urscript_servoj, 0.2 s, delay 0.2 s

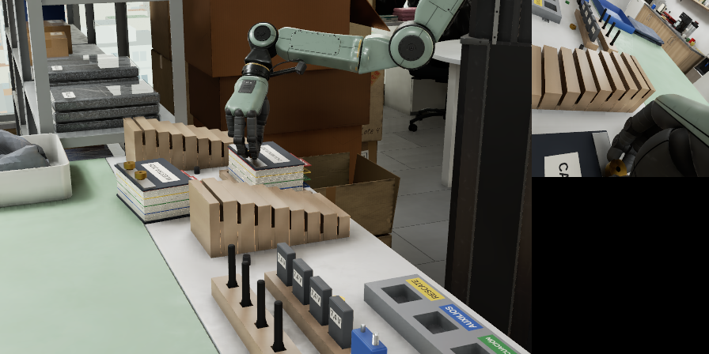R joints 74 22 74 37 -90 -78, 350 -476 111, 0 1 -100, 99 12 0, 14, tips 19 39 148, 31 72 149, 8 72 150, -13 52 68. Torso joints 785. Base. Camera 1785 358 583, -83 -46 -31, -48 87 -1
servoj([1.2854, 0.3900, 1.2971, 0.6375, -1.5695, -1.3614])
rq_move(224)
set_thumb([0.019, 0.039, 0.148])
set_index([0.031, 0.072, 0.149])
set_middle([0.008, 0.072, 0.150])
set_ring([-0.013, 0.052, 0.068])
set_torso([0.785])
set_base([0.000, 0.000, 0.0000])

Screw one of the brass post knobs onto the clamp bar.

servoj([1.2304, 0.2044, 1.5659, 0.4339, -1.2900, -0.7492])
rq_move(254)
set_thumb([0.024, 0.063, 0.140])
set_index([0.028, 0.058, 0.144])
set_middle([0.007, 0.062, 0.145])
set_base([0.000, 0.000, 0.0004])
